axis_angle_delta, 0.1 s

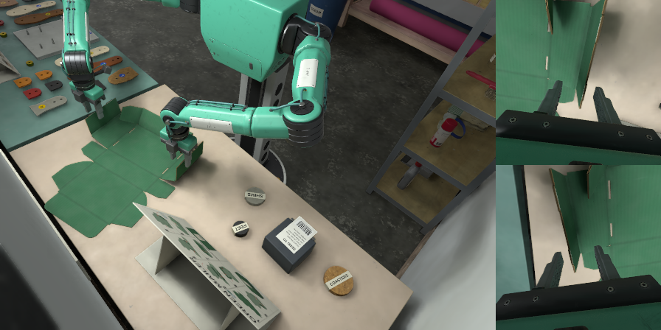R 552 -330 116, -1 0 -100, -6 100 0, 50. L 531 64 118, -1 1 -100, -7 100 1, 50. Base. Camera 1065 580 987, -58 -29 -76, -55 83 11

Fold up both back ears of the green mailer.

right position: 4.0 0.9 -0.1; rotation: -0.69 -0.69 -0.23 0.1
left position: 4.0 -0.4 -0.1; rotation: 0.04 -0.87 0.50 0.1
base: 0.0 0.0 0.0
